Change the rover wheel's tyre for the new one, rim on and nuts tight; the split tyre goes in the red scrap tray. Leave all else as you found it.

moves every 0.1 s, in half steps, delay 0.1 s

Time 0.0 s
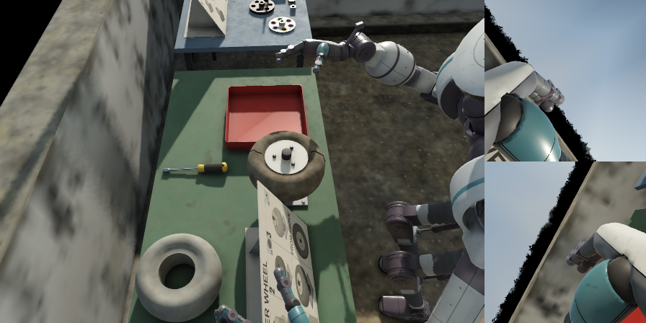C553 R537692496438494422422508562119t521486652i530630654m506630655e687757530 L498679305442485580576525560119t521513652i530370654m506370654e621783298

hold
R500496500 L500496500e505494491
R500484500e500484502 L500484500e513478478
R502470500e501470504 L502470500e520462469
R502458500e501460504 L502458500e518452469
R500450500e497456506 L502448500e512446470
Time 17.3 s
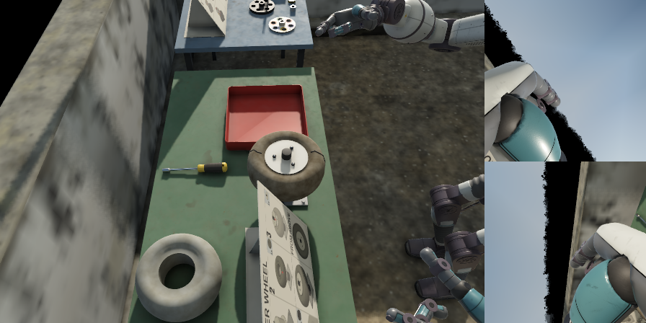C553 R563642471476456413408538506085t521486652i522629653m508554593e689716560 L561644297428484568563525573085t521514652i522371653m508445593e695742299

R499470456463474475500e460472515
R499474456461474469500e460468517
R497476458459474465500e460466519
R495480460459474463500e460464517
R491482462461474459500e460460517
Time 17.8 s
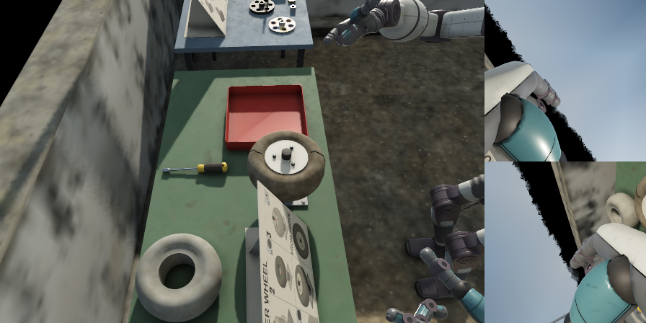C553 R563634461480434428422556471085t521486652i522629653m508554593e678709564 L561644297428484568563525573085t521514652i522371653m508445593e695742299

R489486466461474455500e460458517
R489490468463474453500e464454519
R485496470463474451500e466452519
R483500474463476449500e468450519
R481506478463480445500e470452519
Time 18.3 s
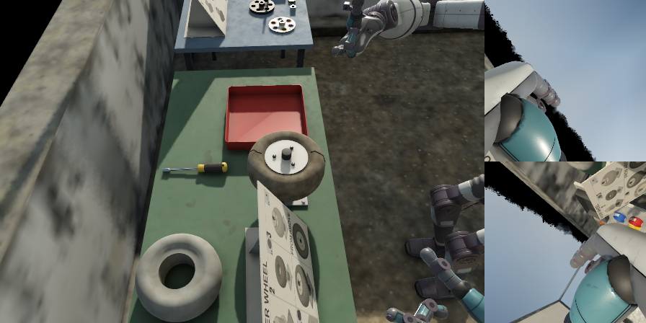C553 R558630452461422452465561429085t521486652i522629653m508554593e668697569 L561644297428484568563525573085t521514652i522371653m508445593e695742300

R478510485465482443500e474448519
R478516489465482443500e478446519
R476520493465486443500e482444518
R474526497467488441500
R474528501467490441500
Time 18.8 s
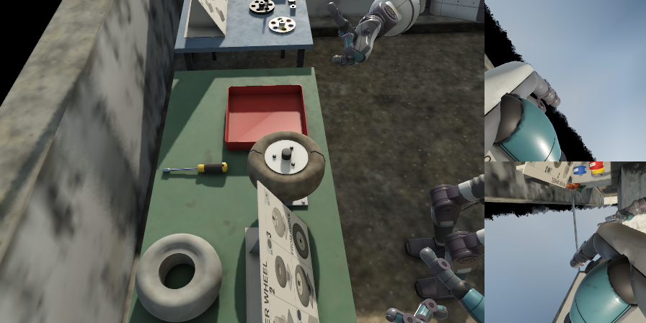C553 R550635449428438469506538408085t521486652i522629653m508554593e661684573 L561644297428484568563525573085t521514652i522371653m508445593e695742299

R476534507467494441500e492444518
R476536513467498441500
R478536517465500441500
R480538520465502443500e500450514
R481540524467506445500e502448514
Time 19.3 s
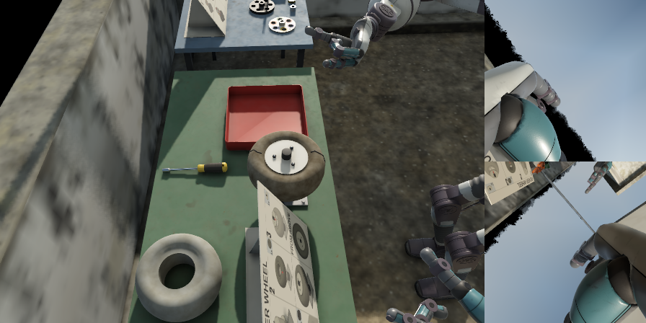C553 R543646452404477481520496402085t521486652i522629653m508554593e659671577 L561644297428484568563525573085t521514652i522371653m508445593e695742299

R483538528467508447500e504450512
R485538532467510449500e508454512
R489540534467512451500e510458512
R491540538467514453500e512462510
R491538540467516457500e514462512
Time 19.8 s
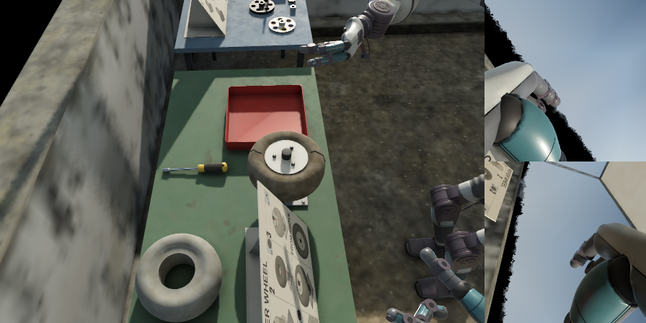C553 R538659461403521491500459409085t521486652i522629653m508554593e660659581 L561644297428484568563525573085t521514652i522371653m508445593e695742299

R493536542467518459500e514462510
R497536542467520461500e516472508
R499534542469520463500e516472508
R501534542471520465500e516472508
R501532540471520467500e516480506
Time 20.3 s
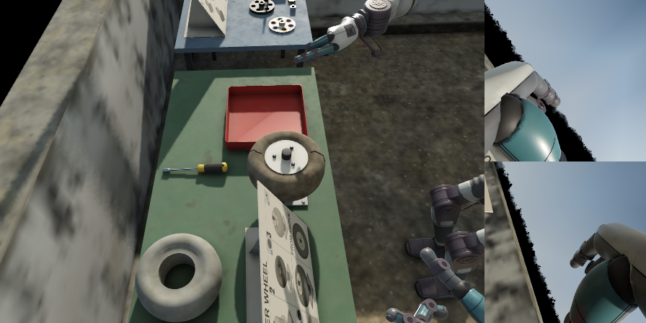C553 R538670472415553495466439428085t521486652i522629653m508554593e665650583 L561644297428484568563525573085t521514652i522371653m508445593e695742299

R503528540471520469500e516484504
R505528538473520473500e516480506
R505526536477520475500e514482506
R505522534479520478500e514490504
R507522530480518480500e514490504
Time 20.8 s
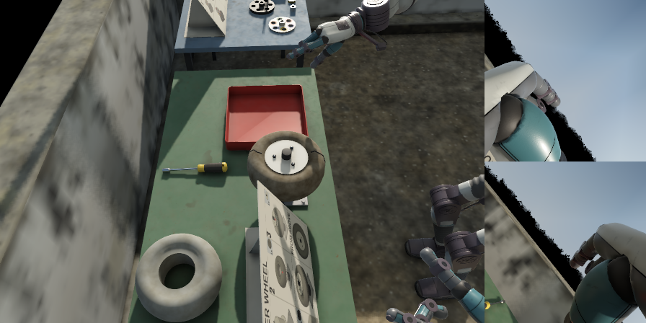C553 R539679483431572493438437454085t521486652i522629653m508554593e669645585 L561644297428484568563525573085t521514652i522371653m508445593e695742299

R507522528482516482500e514492504
R507518526484516484500e510494502
R507516522486514486500e508490502
R504512518488512488500
R502510514490510490500
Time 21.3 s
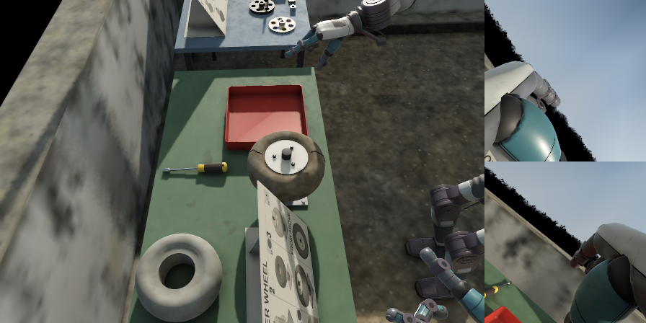C553 R541685490441580489424441474085t521486652i522629653m508554593e673643586 L561644297428484568563525573085t521514652i522371653m508445593e695742299

R504508510492508492500
R502506508496504496500
R502504504498502498500
R500502502
hold
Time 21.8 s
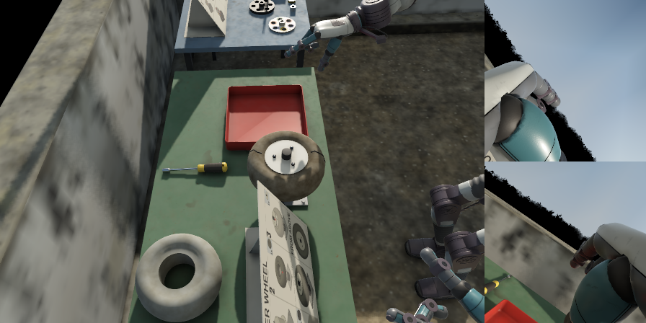C553 R542686492445582487420443482085t521486652i522629653m508554593e674643586 L561644297428484568563525573085t521514652i522371653m508445593e695742299

hold
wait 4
R500512500t500503501i499490502 L494508518494502496500t500497501i499510502
R500524500t500506501i499487502 L487516540486504490500t500494501i499513502
R500530500t500509501i500485501 L479524559480506486500t500491501i500515501
R500532500t500510500i500488500 L476530573474508483500t500490500i500512500
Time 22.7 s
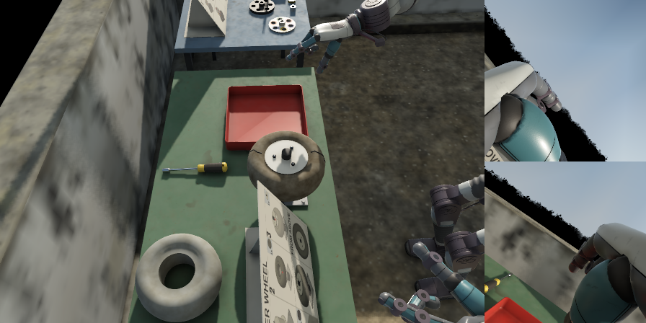C553 R542690492445582488420443482075t522491653i521619655m508554593e674643586 L559646303429492570566527570076t522509653i521381654m508445593e695741298

R500526500t500510500i500489500 L470536591467512479500t500490500i500511500
R500520500t500510500i500490497 L466540603463512475500t500490500i500510497
R500510500t500511500i501489491 L463544611459512473500t500489500i501511491
Rt500511500i502490486 L461544615457514473500t500489500i502510486
Rt500510495i503491484 L461546617457514471500t500489495i503509484
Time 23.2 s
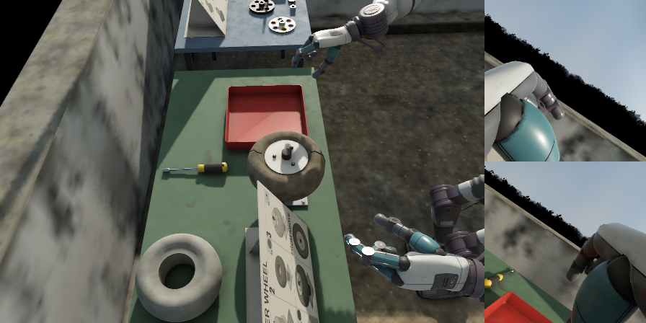C553 R542695492445582488420443482050t522507653i522599648m508554593e673645586 L550659330439530573579532552050t522493653i522401648m508445593e689732286

Rt501511487i502491489 L461546617459514471500t501489487i502509489e399438456
Rt502510483i502491495 L463542609461512475500t502489483i502509495
Rt502509485i502490499 L464540601463512477500t502492485i501510499e384454495
Rt501509491i501489500 L466540599463512475500t501492491i501511500e374468521
Rt500510496i500495500 L466538601465512475500t500491496i500505500
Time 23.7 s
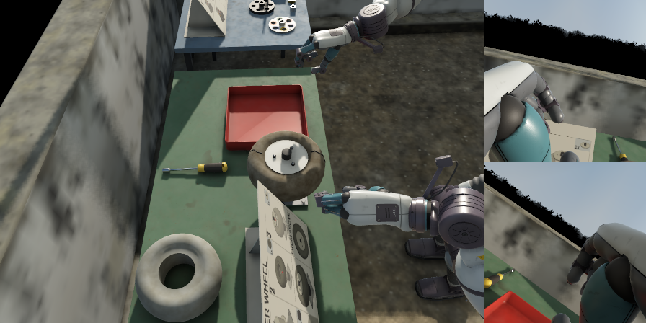C553 R542695492445582488420443482026t524523635i526584635m508554593e673645586 L541673359459567561591527531025t524477635i525416635m508445593e662718278

Rt500509499i500495500 L464538605465512477500t500491499i501505500
Rt500507500 L463542609463512477500t500493500i500503500
Rt500507500 L463544613461512475500t500493500
Rt500503500 L465544611461512475500t500497500i500501500
Rt501502498i501494498m500500498 L466542605465512477500t501498498i501506498m500500499
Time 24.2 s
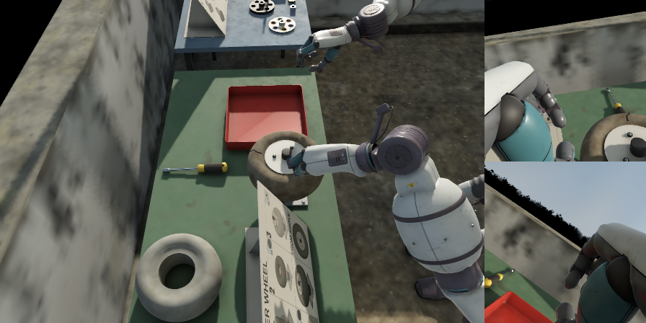C553 R542695492445582488420443482010t524536633i526578635m508554593e673645585 L532686388483591537598513514010t524465633i526422635m508446593e626710294

Rt500498500i500499500m501500500 L470540591470510481500t500502500i500501500m501500500
Rt500502500m500500501 L476542573476508485500t500498500
Rt500502500i500499500m500500501 L485544548484504490500t500498500i500501500
Rt500508497i501493497m500500497 L491546528492502496500t501492497i502507497m500500497
Rt500501500i500501500m499500500 L496540512496502498500t500499500i500499500m499500501
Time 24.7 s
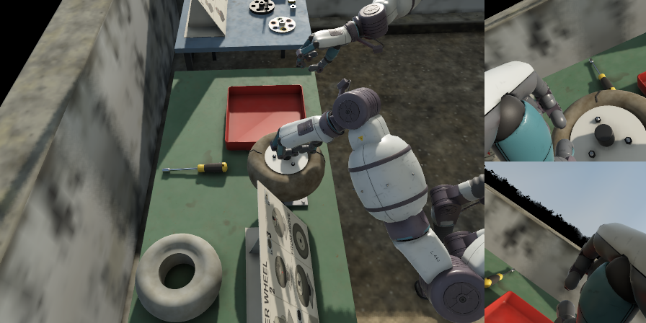C553 R542695492445582488420443482006t524538633i527575635m509554593e673645586 L527698407499599515600500505007t524462633i527425635m509446592e606705315

Rt500501500i500501500m500500501 L500528504t500499500i500498500m499500501
Rt500499502i499505502m500500502 L500514500t499501502i498495502m500500502
L500504500i499498501
hold
hold
Le498490490
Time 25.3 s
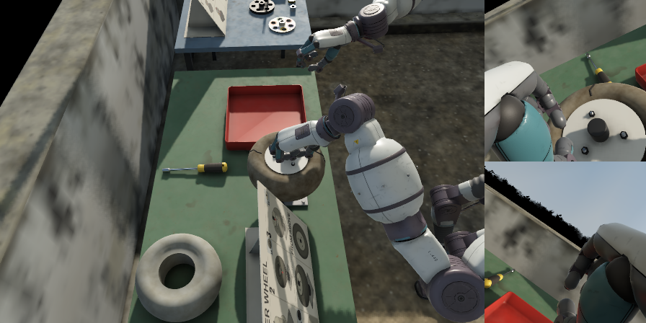C553 R542695492445582487420443482005t524540633i526576635m509554593e673645586 L526704408500599514600500504005t524460633i526424635m509446593e607707316

Le491468472
Le487450458
Le487442454
Le487438458
Le487438460
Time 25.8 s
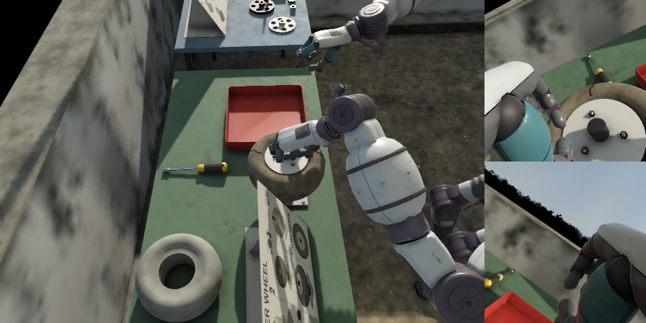C553 R542695492445582487420443482005t524540633i526577635m509554593e673645586 L526704408499599513600500505005t524460633i526424635m509446593e604697309

Le487438464
Le489436466
Le489434470
Le491436472
L500498500502500500500e491436476
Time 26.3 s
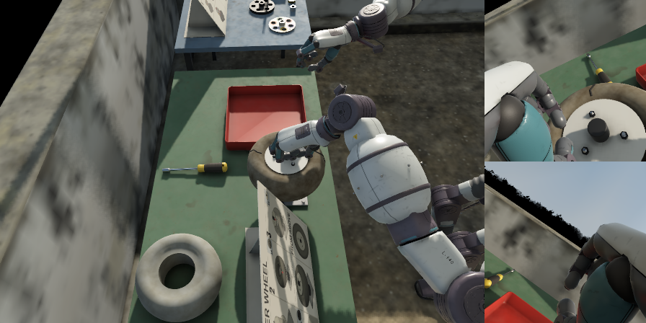C553 R542695492445582487420443482005t524540633i526577635m509554593e673645586 L526704408499599513600500505005t524460633i526424635m509446593e601680300

Le492434480
Le494434482
Le494434486
Le494436488
Le494434490
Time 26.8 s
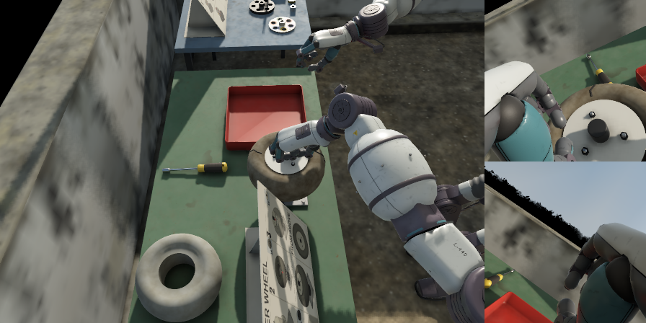C553 R542695492445582487420443482005t524540633i526577635m509554593e673645586 L526704408499599514600500505005t524460633i526424635m509446593e598662295

Le494434494
Le496436496
Le496438500
Le496434502
L498498500e496440504
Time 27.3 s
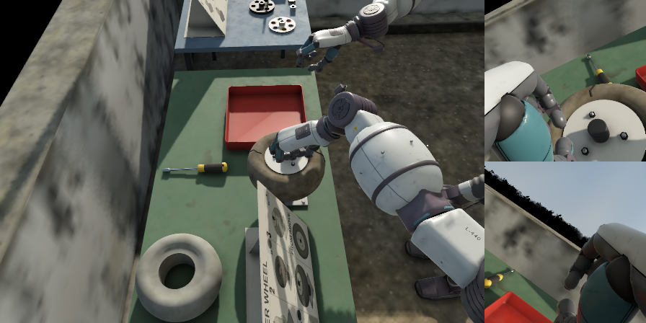C553 R542695492445582487420443482005t524540633i526577635m509554593e673645586 L527704408499599514600500505005t524460633i526424635m509446593e597644293

Le498466502
hold
hold
hold
hold
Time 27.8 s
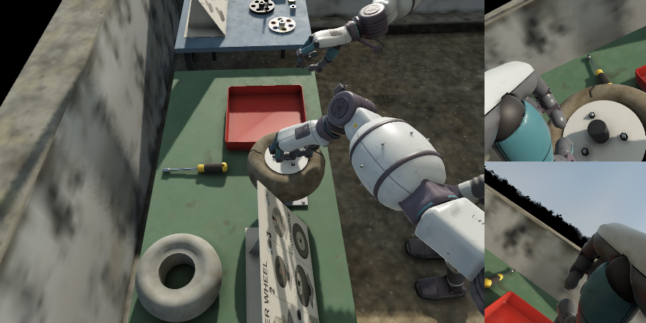C553 R542695492445582487420443482005t524540633i526577635m509554593e673645586 L526704408500599514600500504005t524460633i526424635m509446593e596636294

L504518504500494500500t500501500i500498500
L506538508500488500500t500502500
L508550512e488522518
L506546510e492518512
L504536506500504500500
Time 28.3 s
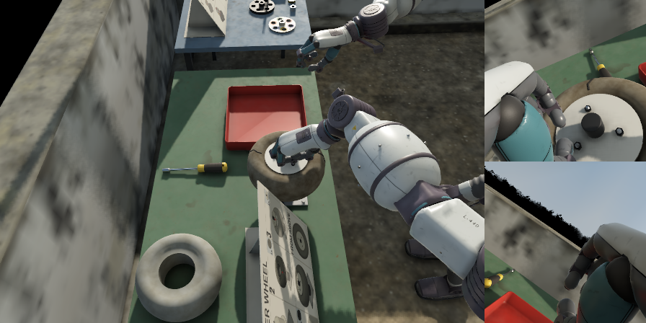C553 R542695492445582487420443482005t524540633i526577635m509554593e673645586 L527710409499599514600500510008t524462633i526422635m509446593e595640296

L502524502500510502500
L500508500500508502500
hold
hold
hold
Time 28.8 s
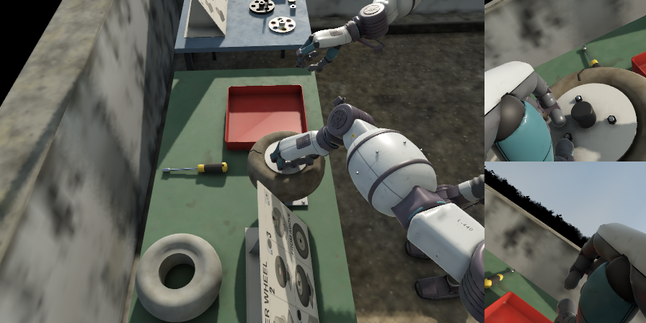C553 R542695492445582487420443482005t524540633i526577635m509554593e673645586 L528716410499599514600500505008t524462633i526422635m509446593e595643296

L498502500
L498506500
L500506500
L500506500
L500506500
L500506500
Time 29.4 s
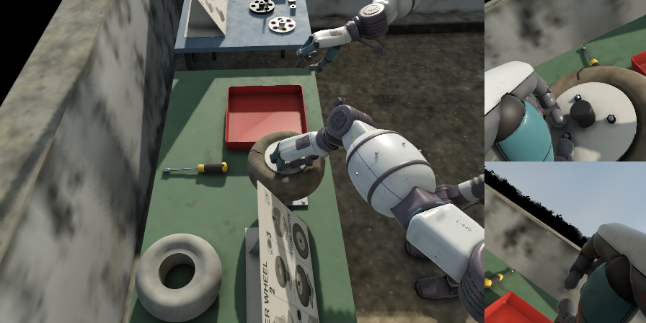C553 R542695492445582487420443482005t524540633i526577635m509554593e673645586 L528717410499599514600500505008t524462633i526422635m509446593e595643296

L500506500
L500506500
L500500500
hold
hold
hold
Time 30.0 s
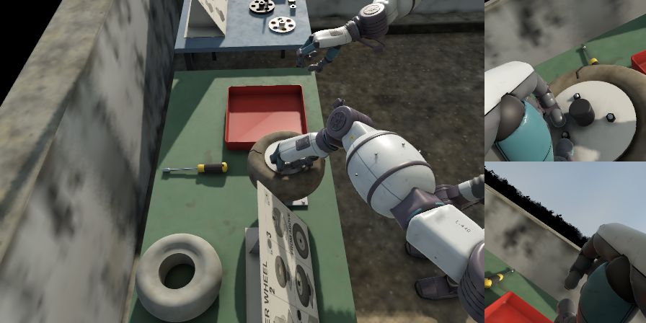C553 R542695492445582487420443482005t524540633i526577635m509554593e673645586 L528718410499599514600500505008t524462633i526422635m509446593e595644296

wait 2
Lt500497500i500502500
L500500500500506500500t500498500
L500500502500526500500t501494498i501504498m500500499
L498500500500546500500t502489495i502510495m500500496
L496498500502556500500t502483492i503515492e517486476
L494498498502556500500i502513494m500500496
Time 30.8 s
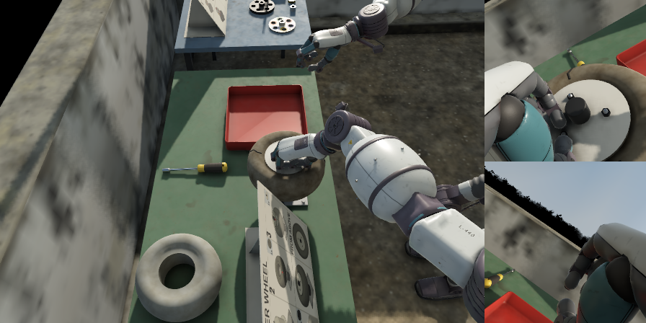C553 R542695492445582487420443482005t524540633i526577635m509554593e673645586 L528718411501599513600500492003t524458632i527425634m509446592e597644293

L494498500502536500500t501487495i502509496m500500496
L496498500t500492497i501506498m500500496
Lt499495498i500503499m500500496
Lt499497499i499501500m500500496
Lt499497498m500500496
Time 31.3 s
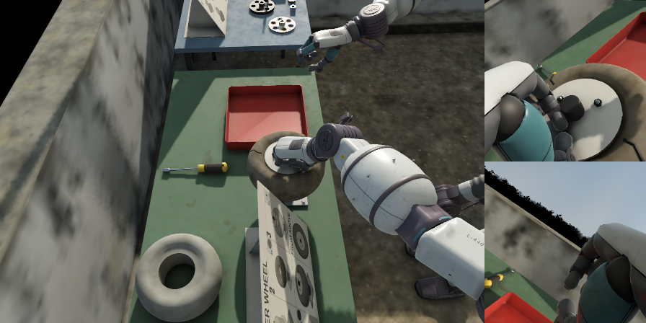C553 R542695492445582487420443482005t524540633i526577635m509554593e673645586 L528717410505599513592500461000t525455632i528430633m509445585e599641290

Lt500491495i501506497m500499497
Lt502484491i503512493
Lm500499498
L500500500500498500500t502481490i503515492
L500500502
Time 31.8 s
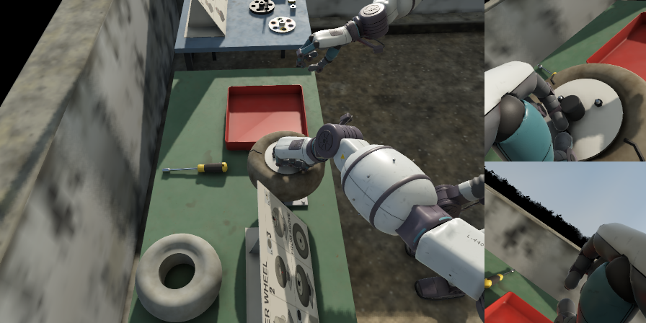C553 R542695492445582487420443482005t524540633i526577635m509554593e673645586 L527717410505599513592500461000t526455632i530430633m509444581e599642290

Lm500500499
hold
hold
L498502502500498500500
L500502502500492500500
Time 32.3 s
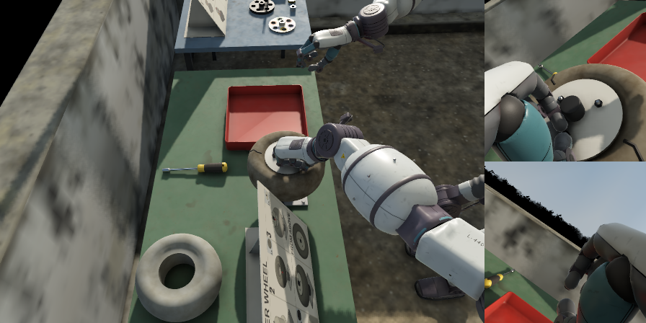C553 R542695492445582487420443482005t524540633i526577635m509554593e673645586 L528717410505599513592500462000t525454633i527430634m509444579e599642290

L502502500498464500500e494534510
L502502500498432498500
L504502500500412500500
L506502502500402500500e456522571
L504502502498398500500
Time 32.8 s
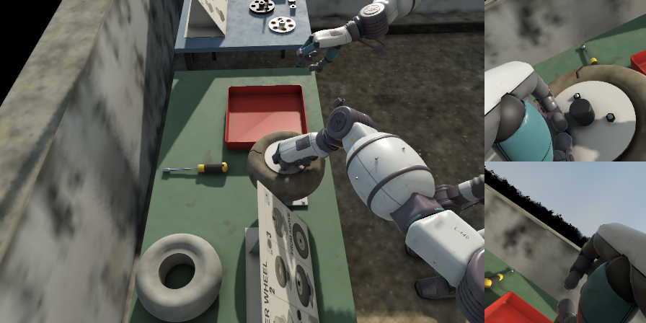C553 R542695492445582488420443482005t524540633i526577635m509554593e673645586 L528717410498599515599499515000t525454633i527430634m509444579e596648295

L504502504496398500500e444508603
L504502504496398500500e447504611
L504504506496396498500e449480615
L502504508496396498500e453444617
L502502508496398498500e461422615
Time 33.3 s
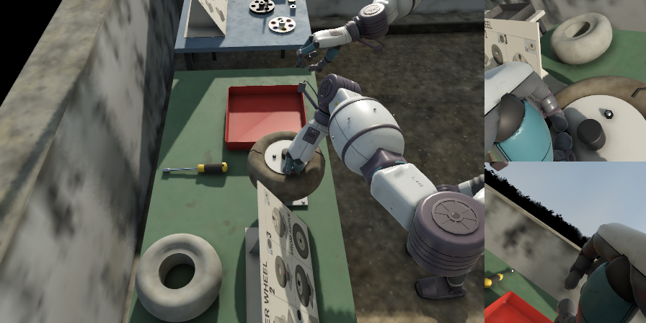C553 R542695492445582488420443482005t524540633i526577635m509554593e673645586 L529717411487599508544498590000t524454633i527430634m509444579e583650321

L500502506496428498500e476440585
L498502502496470498500
hold
hold
Lt502483491i503514492e500488502
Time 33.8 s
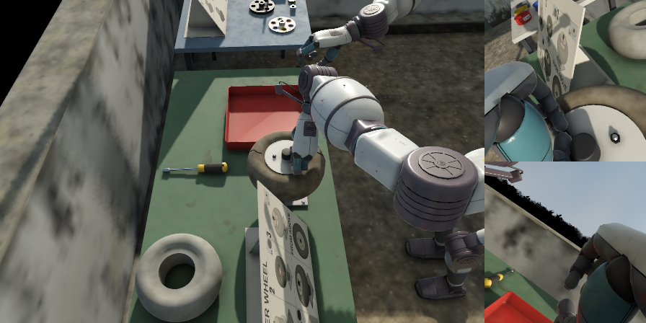C553 R542695492445582487420443482005t524540633i526577635m509554593e673645586 L529717411486599501503500600000t524454633i527430634m509444579e578638337

L498502500500500500500t501492496i501507496e500482502
Lt500501500i499500500e500478504
L498502498500508500500i498500500e502474498
L498502496500542500500t500502500i499499500e507468476
L498500494500580500500i500498500
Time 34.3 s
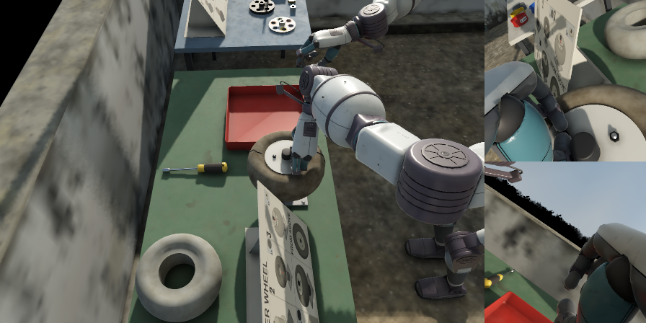C553 R542695492445582487420443482005t524540633i526577635m509554593e673645586 L529717411486599501506500600000t524454633i527429635m509444579e578633338

L498498492500598500500t500502500
L498498492502602500500
L496498494502604500500
L494500496502604500500t500501500m500500501e548488395
L494500498504602500500m500501507e552486399
